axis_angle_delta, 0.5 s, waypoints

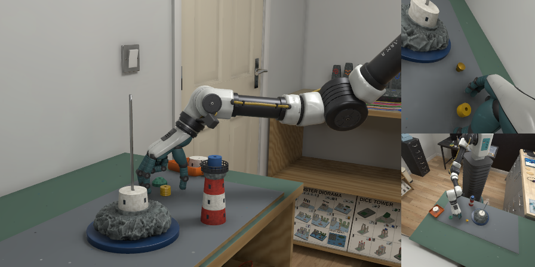R 519 -494 882, 0 0 -100, 100 0 0, 69, tips 15 5 124, 24 89 125, 7 89 126, -10 40 66, -21 39 59. Base. Camera 764 613 1268, -28 -93 -22, -96 29 1

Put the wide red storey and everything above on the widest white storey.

position: -2.3 2.9 7.3; rotation: 0.98 -0.06 -0.18 14.9; gripper: 7.0; thumb: 0.0 0.0 0.0; index: 0.0 0.1 0.0; middle: 0.0 0.0 0.0; ring: 0.0 0.0 0.0; little: 0.0 0.0 0.0
base: 0.0 0.0 0.0
